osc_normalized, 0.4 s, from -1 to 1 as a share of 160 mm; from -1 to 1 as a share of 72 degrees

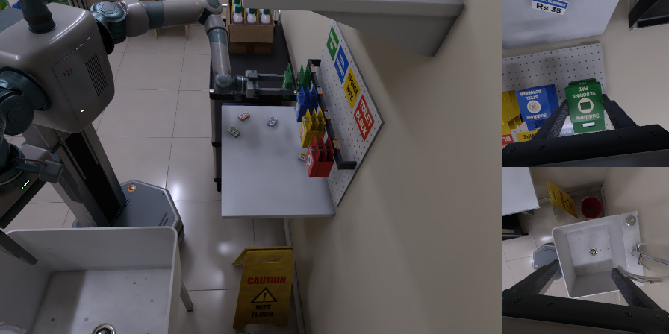R 387 -462 406, 0 0 -100, 0 -100 0, 128. L 687 443 194, 94 35 0, -35 94 0, 78. Base. Camera 803 -638 974, -13 61 -78, 96 28 7

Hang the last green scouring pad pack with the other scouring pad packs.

[0.000, 0.000, 0.000, 0.000, 0.000, 0.000, -1.00, 0.044, 0.008, 0.002, 0.000, 0.000, 0.000, -0.18, 0.000, 0.000, 0.000]
